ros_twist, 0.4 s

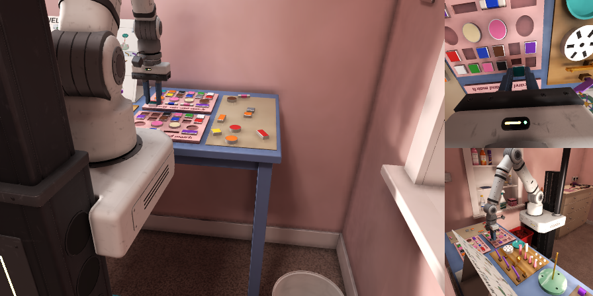R 511 69 838, -1 0 -100, -5 100 0, 25. Base. Camera -483 -346 1229, 87 16 -47, 20 -98 2

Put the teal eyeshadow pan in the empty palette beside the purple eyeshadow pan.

twist: {linear: {x: -0.012, y: 0.060, z: -0.023}, angular: {x: -0.01, y: 0.00, z: 0.04}}
gripper: {position: 0.019}
cmd_vel: {linear: {x: 0.000, y: 0.000}, angular: {z: 0.000}}
